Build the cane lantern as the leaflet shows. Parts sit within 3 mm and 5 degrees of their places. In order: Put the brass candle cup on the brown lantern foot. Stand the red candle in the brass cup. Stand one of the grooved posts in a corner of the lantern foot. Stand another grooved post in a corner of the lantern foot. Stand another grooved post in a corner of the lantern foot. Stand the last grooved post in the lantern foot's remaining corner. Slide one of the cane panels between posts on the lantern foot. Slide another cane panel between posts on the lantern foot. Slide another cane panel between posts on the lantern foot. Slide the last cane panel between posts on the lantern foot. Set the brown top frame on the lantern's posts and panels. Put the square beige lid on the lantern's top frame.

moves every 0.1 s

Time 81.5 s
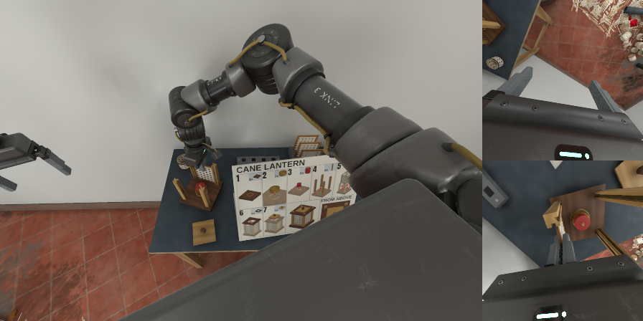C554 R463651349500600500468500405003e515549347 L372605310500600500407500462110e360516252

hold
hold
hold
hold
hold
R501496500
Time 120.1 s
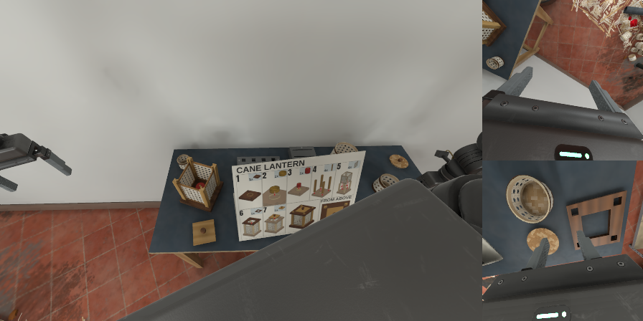C554 R663660322500600499600500501054e651559271 L372605310500600500407500462110e360516252

R527530482
R515526490
R505517497
R501507500
hold
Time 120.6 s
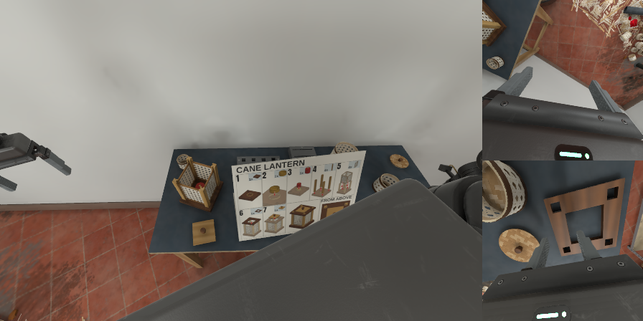C554 R670670316500600499600500502054e650562273 L372605309500600500407500462110e360516252

hold
hold
R498504501
R497508502
R498515503
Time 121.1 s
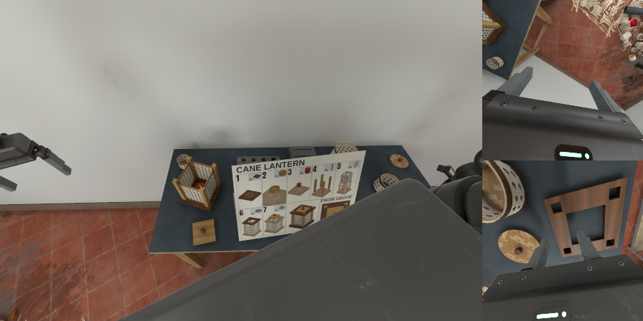C554 R670672317500600500600500502054e650563274 L372605310500600500407500462110e360516252

R501519502501500500500e497516504
R505516503502500499500e496533490
R501513500501500500500e492549479
R496508497499500501500e492539484
R495504497
